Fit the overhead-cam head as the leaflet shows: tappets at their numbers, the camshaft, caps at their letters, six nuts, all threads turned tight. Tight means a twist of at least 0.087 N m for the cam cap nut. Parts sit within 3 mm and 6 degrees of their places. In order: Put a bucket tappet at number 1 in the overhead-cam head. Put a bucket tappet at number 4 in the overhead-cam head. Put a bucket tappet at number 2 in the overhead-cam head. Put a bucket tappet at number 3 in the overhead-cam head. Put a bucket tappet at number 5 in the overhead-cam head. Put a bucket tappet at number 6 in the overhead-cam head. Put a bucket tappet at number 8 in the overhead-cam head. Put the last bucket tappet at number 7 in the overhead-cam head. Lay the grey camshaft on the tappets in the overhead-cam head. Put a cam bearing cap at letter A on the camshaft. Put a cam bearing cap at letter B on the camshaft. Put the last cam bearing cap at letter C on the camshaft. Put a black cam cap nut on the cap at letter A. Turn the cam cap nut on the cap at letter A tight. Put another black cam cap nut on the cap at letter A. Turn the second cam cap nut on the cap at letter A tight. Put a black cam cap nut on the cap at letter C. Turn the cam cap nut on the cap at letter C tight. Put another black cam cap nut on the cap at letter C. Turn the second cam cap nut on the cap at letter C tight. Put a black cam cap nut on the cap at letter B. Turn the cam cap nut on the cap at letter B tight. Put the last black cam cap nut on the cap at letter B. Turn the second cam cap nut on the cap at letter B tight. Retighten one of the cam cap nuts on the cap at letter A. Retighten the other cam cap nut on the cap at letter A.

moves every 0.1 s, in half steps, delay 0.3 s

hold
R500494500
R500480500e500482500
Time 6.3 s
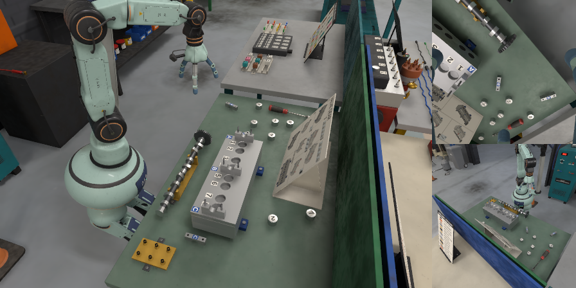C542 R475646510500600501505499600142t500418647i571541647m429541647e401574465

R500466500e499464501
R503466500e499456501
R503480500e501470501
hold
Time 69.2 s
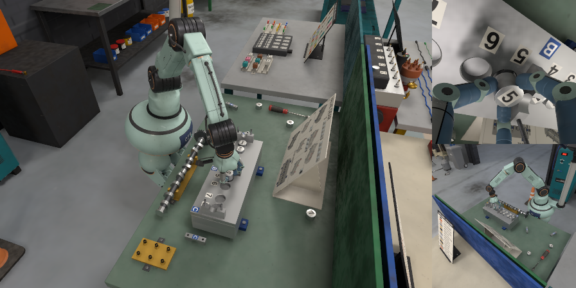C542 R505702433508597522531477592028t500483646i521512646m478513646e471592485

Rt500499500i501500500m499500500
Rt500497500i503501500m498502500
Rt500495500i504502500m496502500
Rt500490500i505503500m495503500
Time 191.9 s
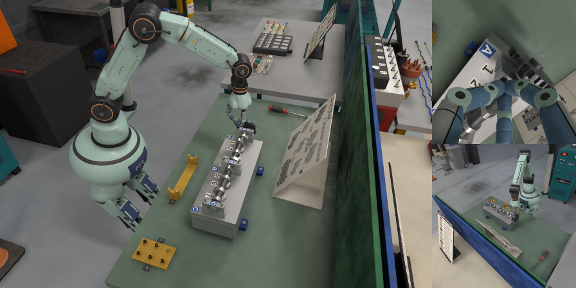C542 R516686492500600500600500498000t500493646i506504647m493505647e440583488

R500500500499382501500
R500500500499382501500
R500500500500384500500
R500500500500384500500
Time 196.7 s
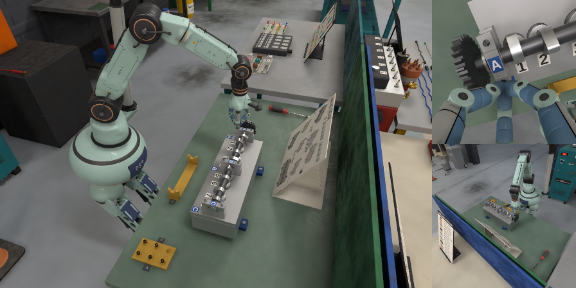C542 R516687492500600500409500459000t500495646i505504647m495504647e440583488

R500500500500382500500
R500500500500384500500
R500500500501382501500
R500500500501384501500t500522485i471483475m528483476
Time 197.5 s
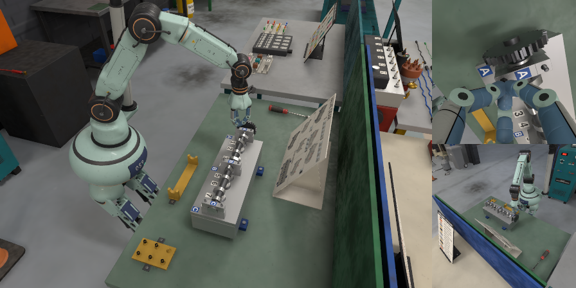C542 R516686492500600500553500415000t500495646i505504647m495504647e439583488

R500500500499384501500i495498497m504498497
R500500500499382501500
R500500500501382501500
R500500500501384501500
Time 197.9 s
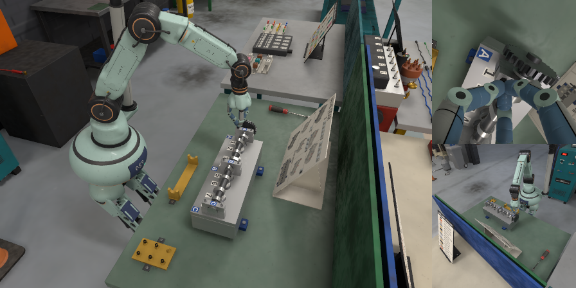C542 R516686492501600500599499486000t500493646i506504647m494504647e439583488

R500500500500384500500
R500500500500384500500
R500500500500382500500
R500500500500384500500
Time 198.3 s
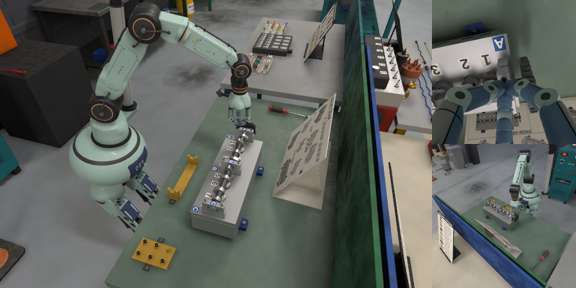C542 R516686492500600500574499568000t500493646i506504647m493505647e440583488

R500500500499382501500
R500500500499384501500
R500500500500382500500
R500500500500384500500
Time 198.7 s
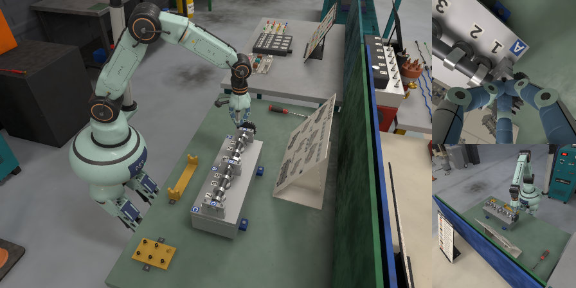C542 R516686492500600501496500600000t500493646i506504647m493505647e440583488

R500500500500382500500
R500502500500392500500
R500510500500430500500
R500516500500482500500
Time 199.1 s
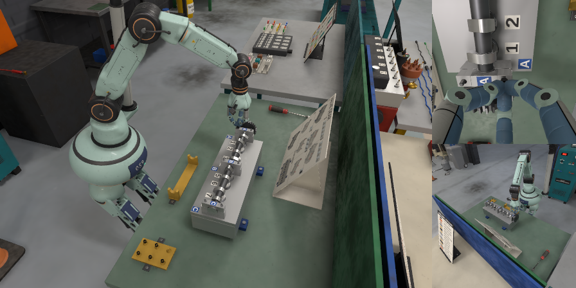C542 R516686492500600500420500560000t500493646i506504647m493505647e440583488

R500512500500544500500t500503498
R500508500500592500500
R500506500500616500500i495498498
R501506499500618500500t500513493i483491489m516490489
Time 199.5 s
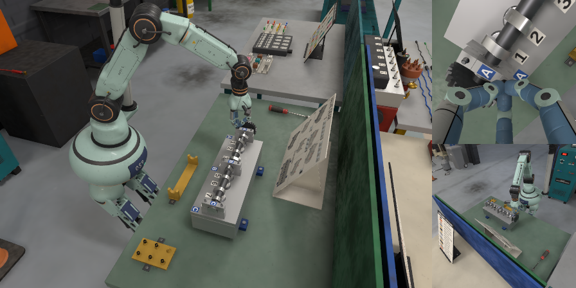C542 R516688492500600500404501528000t500493646i506504647m493505647e440584488

R501506499500620500500t500523485i471484476m528484477
R501506499500620500500t500527481i466481468m533480469
R501506499500620500500
R500506500499620499500i467480468
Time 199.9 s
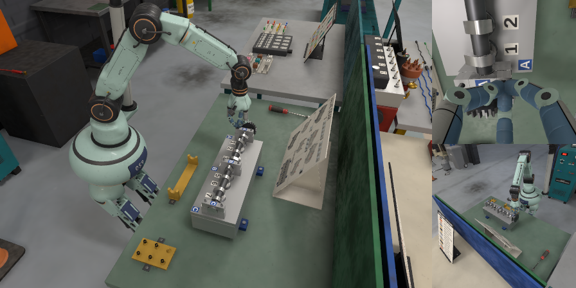C542 R516688492500600500456500590000t500494645i506504647m494505646e440584488

R500506500499618499500t500526482
R501506499500618500500
R501506499500620500500i466480468m533480469
R500506500500620500500t500527481i466479468
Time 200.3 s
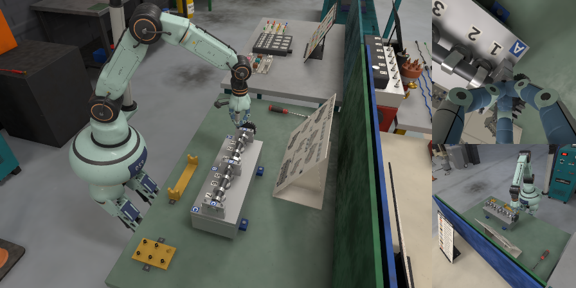C542 R516688492501600500540500591000t500495645i505504646m495504646e440584488

R500506500500620500500
R500506500500620500500
R500506500500618500500t500527481
R500506500500620500500
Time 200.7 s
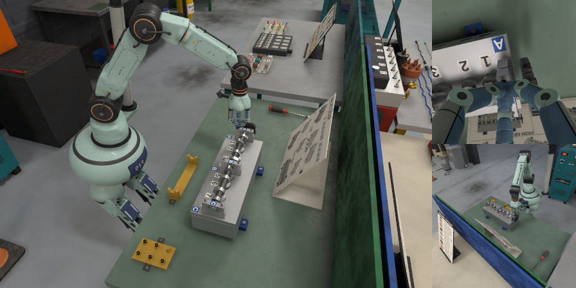C542 R516688492500600500596500527000t500496645i505504646m495504646e440584488

R500506500500620500500
R500506500500620500500
R500506500500620500500
R500506500499618499500
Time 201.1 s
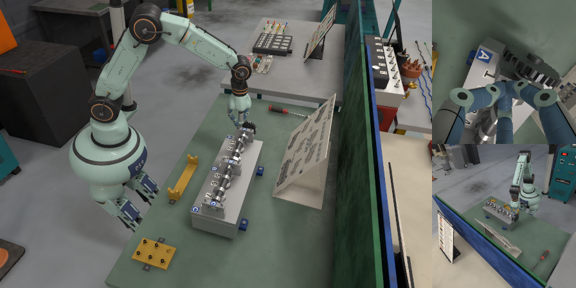C542 R516688492500600500583500444000t500496646i505504647m495504646e440584488

R500506500499618499500
R500506500500620500500
R500508500500620500500
R500508500500620500500
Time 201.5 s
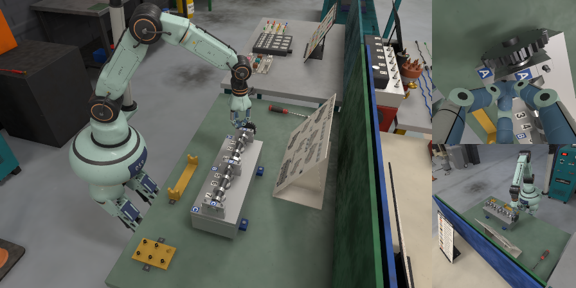C542 R516688492501600500510500400000t500496646i505504647m495504646e440584488

R500508500500620500500m533479468
R501508499500612500500
R501508499500572500500
R503508500500528500500
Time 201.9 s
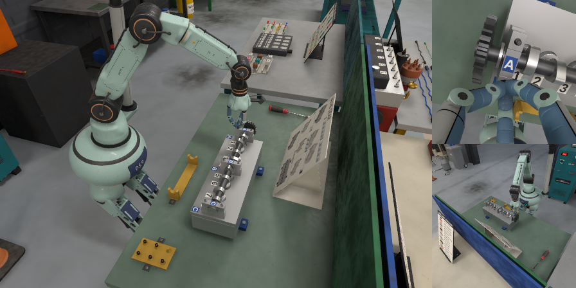C542 R516688492501600500430500429000t500495646i506503647m495506646e440584488

hold
hold
R501500499
R501492499500500500500i465481468m532478469
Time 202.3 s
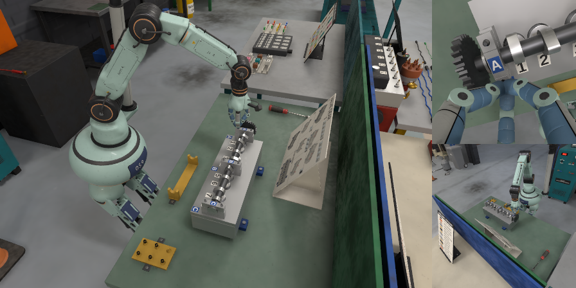C542 R516688492500600500407500464000t500495646i506503647m496507647e440584488

R501490499500488500500t500519487i474486478m523483479
R501490499500470500500t500500496i493496492m505493493
R500494500500446500500t500488501i507505499m490502500
R501494501500428500500t500487501i509506500m488503501
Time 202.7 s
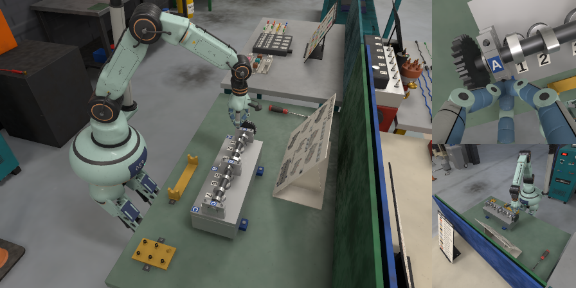C542 R516687492500600500408500461000t500496646i506503647m497506646e440583488

R500492500500422500500t500490502
R500492500500422500500
R500496500500438500500
R500498500500458500500
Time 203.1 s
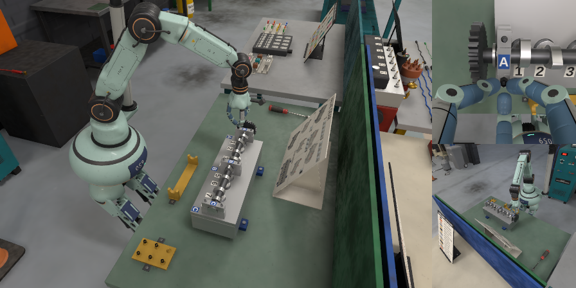C542 R516685492500600500437500422016t500483646i514508646m486508646e439583488

R500498500501478501500
hold
R500500500500500500500
hold
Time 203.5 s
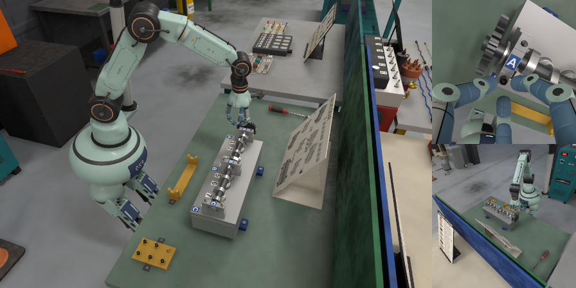C542 R516684492501600500466500406020t500482647i516509647m484509647e439583488

R499500499500500500500
R493494495500498500500
R485490486500494500500
R465498470500484500500
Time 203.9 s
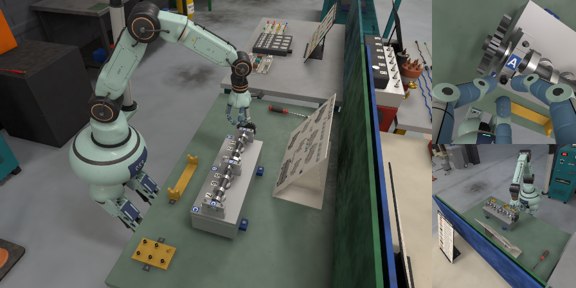C542 R516684492500600500467500406020t500482647i516509647m484509647e439583488

R443510452500474500500
R430516440500466500500
R424518434500464500500
R426522429499462501500
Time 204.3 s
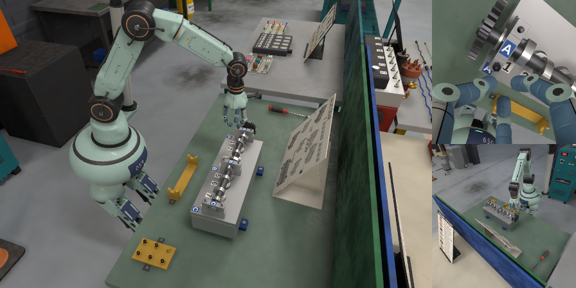C542 R509684486501600500478500402020t500482647i516509647m484509647e433579486

R429524427500460503500
R432524424500460503500
R435526421500458500500
R438530419500454500500
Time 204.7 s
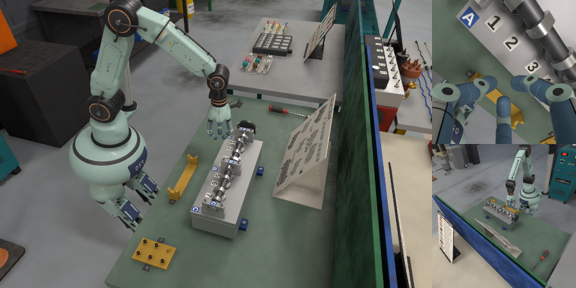C542 R495688473501600500503500400020t500482647i516509647m484509647e426576482

R444532416499454501500
R448532415499454501500
R451532415499452501500
R452534414499452501500
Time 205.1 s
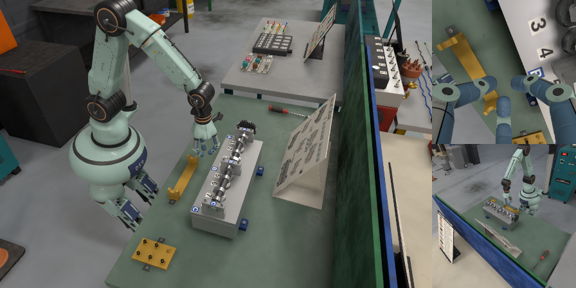C542 R480695453501600501538500408020t500482647i516509647m484509647e421574477

R451534412499452501500
R452534414499452501500
R452534414499452501500
R452534414499452501500
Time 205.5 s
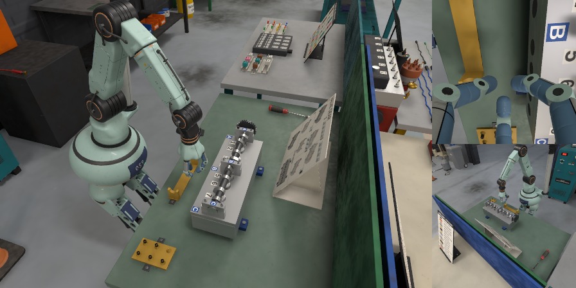C542 R469702434500600501568500427020t500482647i516509647m484509647e422576469

R452534411497452500500
R452534411497450500500
R451534412500450500500
R452534414499452501500
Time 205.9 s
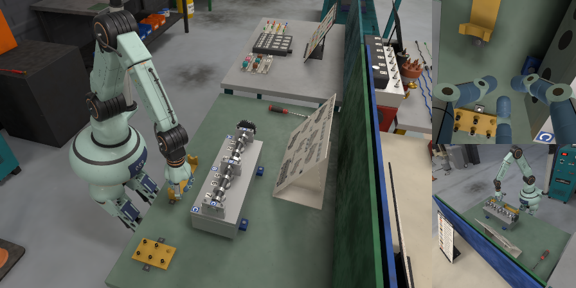C542 R459710415500600500590500456020t500482647i516509647m484509647e424581458

R454536413499454501500
R455534414499454501500
R456532418499454501500
R464526436497464500500
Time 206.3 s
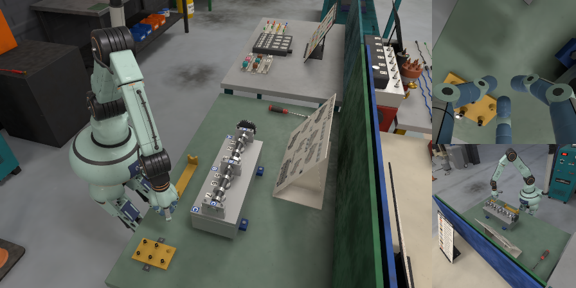C542 R450716398500600500599500486020t500482647i516509647m484509647e424585448

R476518455499476499500
R490508480500488500500
R497504494499496501500
hold
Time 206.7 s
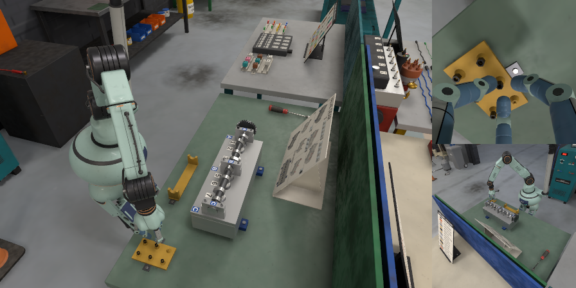C542 R441723382500600500599499517020t500482647i516509647m484509647e421594434

hold
R509514495500498500500
R515528492
R513532494
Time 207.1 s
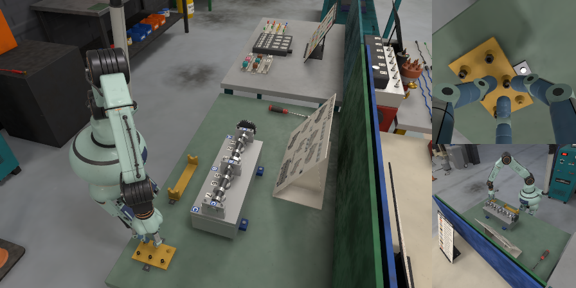C542 R440723381500600500598500519020t500482647i516509647m484509647e421594434

R507528496
R504518499
hold
hold
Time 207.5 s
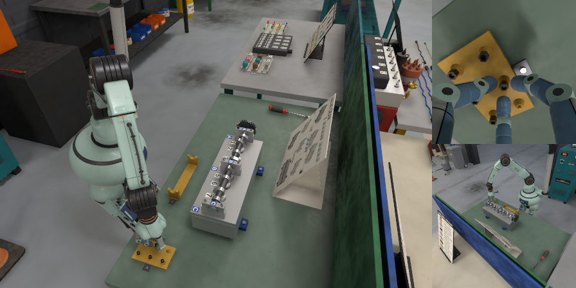C542 R443729380500600500598500520020t500482647i516509647m484509647e424599430

Rt500505500i496498500m505497500
hold
Rt500505500i496498500m505497500
Rt500505500i495497500m506497500
Rt500505500m506497500
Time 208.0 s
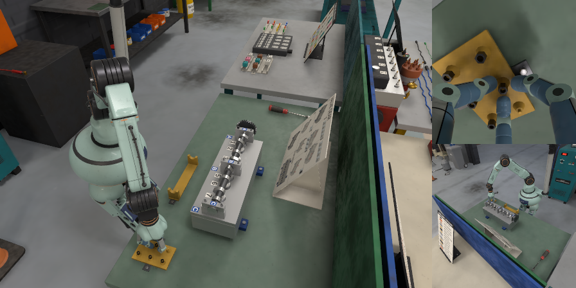C542 R443730380500600500598500519016t500484647i514508647m486508647e424599430

Rt500500499i495497500m506497500
Rt500504498i496497498m505497497
Rt500509495i489494493m511494492
Rt500515493i484491489m516491488
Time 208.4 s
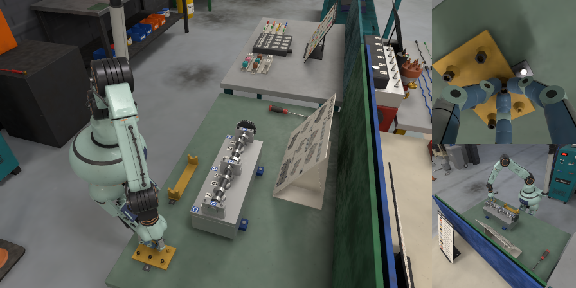C542 R443730380500600500598500519007t500488648i511506647m491505648e424599430

Rt500514492i483491488m517491488
Ri484491489m516491489
hold
Rt500513493
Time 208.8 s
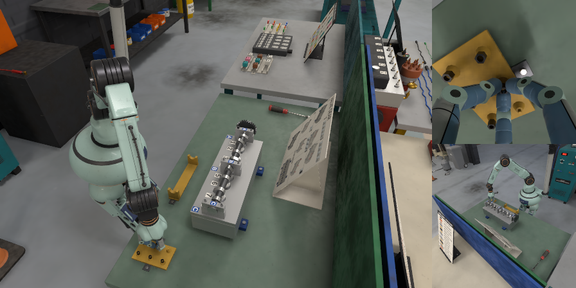C542 R443730380500600500598500519005t500489647i509505647m492504647e424599430

hold
hold
R500484503
R504466507
R517456528500502500500
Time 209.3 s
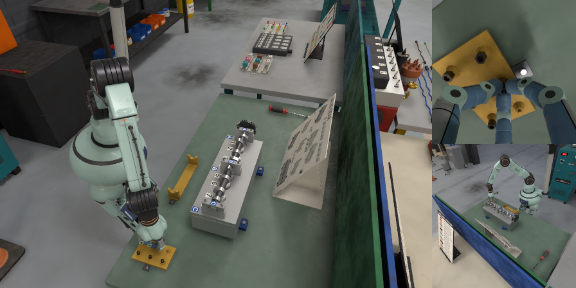C542 R443730380500600500598500519004t500489646i509505646m492504647e424599430

R530452548500506500500
R539450567500508500500
R544446576500508500500
R547446579500508500500
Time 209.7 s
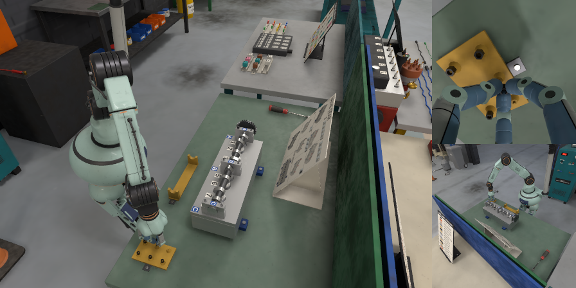C542 R446723384500600500598500518004t500489646i509505646m492504647e424593437

R550446579501508501500
R550448579503510500500
R547448579501510499500
R548446581501508499500
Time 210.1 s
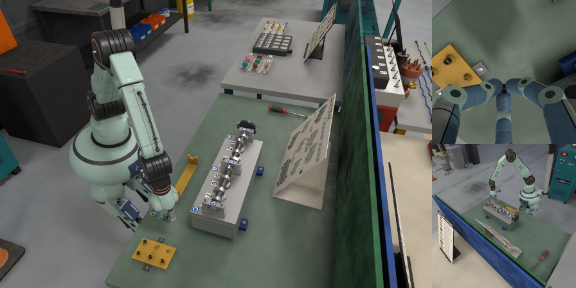C542 R454713398500600499599500513004t500489646i509505646m492504647e424585448

R550446579503508500500
R550450579503508500500
R551454578500508500500
R557458578500510500500
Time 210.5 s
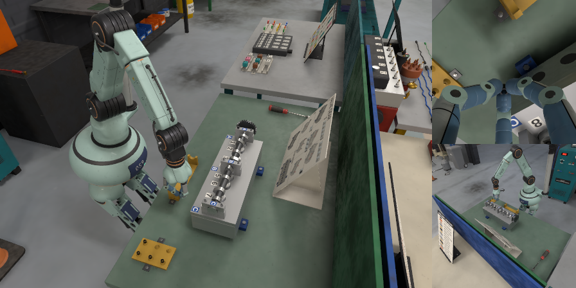C542 R465699418500600499600500505004t500489646i509505646m492504647e421577465

R562462578501510499500
R567470577503510500500
R571478576503510500500
R575486575501508499500i485490490m516490489
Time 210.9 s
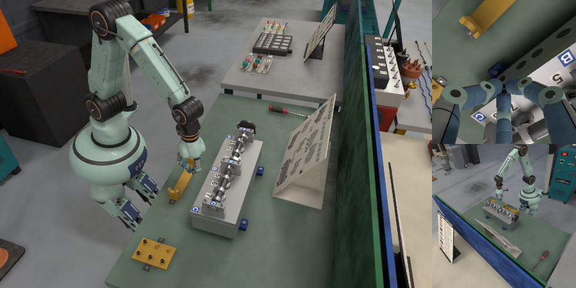C542 R475691433500600499600500499004t500489646i509505646m492504647e419574472

R578490575501508499500
R577494574501510499500
R580496574501510499500
R580496571501510499500
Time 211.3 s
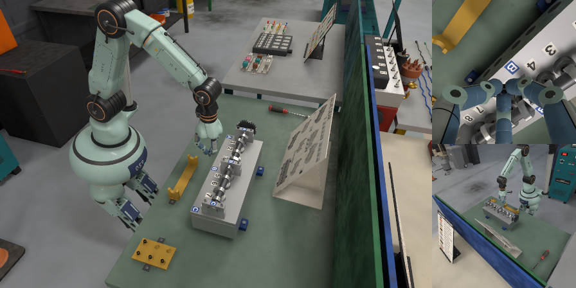C542 R492685452500600499600500492004t500489646i509505646m492504647e425576477

R580496571501510499500
R578496572501508499500
R577496571501508499500
R573498566500508497500
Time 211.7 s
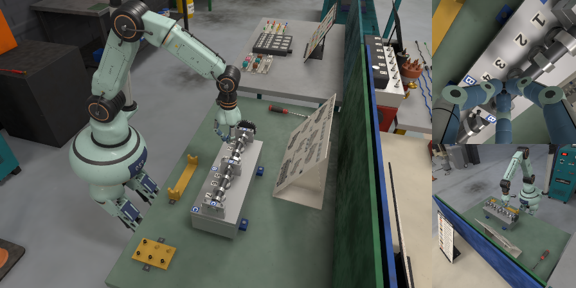C542 R509684468499600499599500484004t500489646i509505646m492504647e435581481

R565500560500508497500
R543512539501506499500
R523524520
R510518508
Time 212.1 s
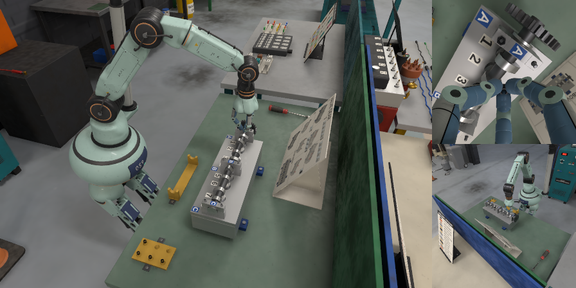C542 R523683482500600499598500478004t500489646i509505646m492504647e444587485

R501506501
hold
hold
R501508499
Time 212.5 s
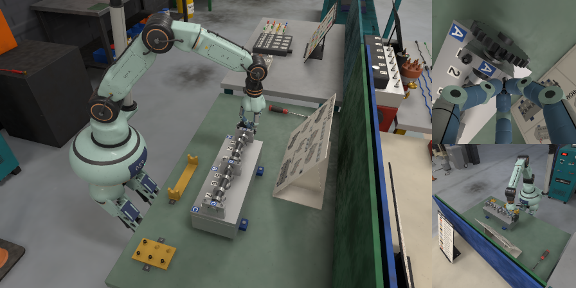C542 R529686488500600500597500476004t500489646i509505646m492504647e449591487

R503516500501500499500
R503518500
R501516499
hold
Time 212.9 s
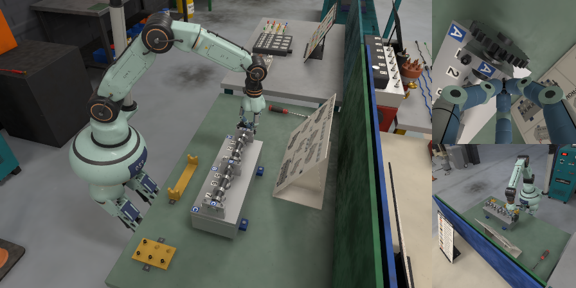C542 R529687488500600500597500476004t500489646i509505646m492504647e449591487

hold
R500500500t500510496i488492493m512493493
R499496501t500503499i496497498m504497498
Rt500499500i501501500m499501500
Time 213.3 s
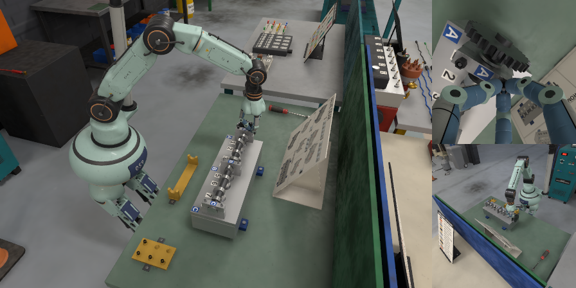C542 R530689488501600501597499476004t500489646i509505646m492504646e450592486

R499496501t500497500i503502500m498501500
R500484500t500497499m498501499
R500474500
R500480500t500500499m498501500
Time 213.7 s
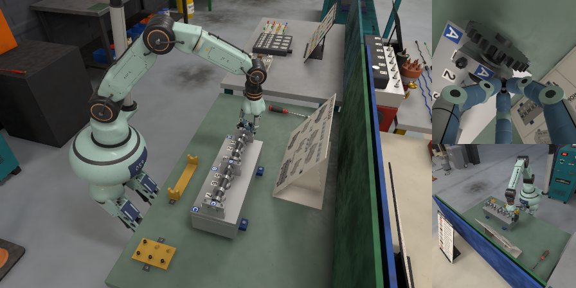C542 R530689488501600501597500476008t500487647i511506647m490505647e450592486

Rm498502500
Rt500500501
hold
R500500500500492500500t500504500i495498500m504498500
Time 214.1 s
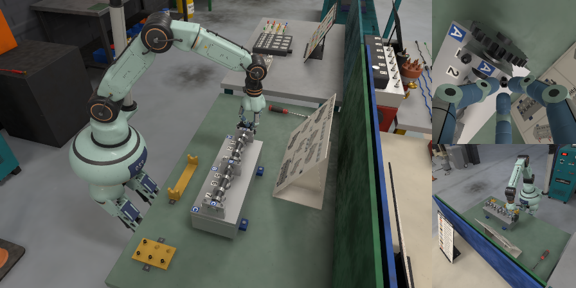C542 R530685488501600501597500476012t500486646i513507647m488506647e449591486

R500500500500450500500t500505500
R501500501499406499500t500506500i495498500
R501500501497386500500t500505500i495497500m505498500
R500500500499380501500t500505500i495497500m504498500
R500502500501382501500t500504500m504497500
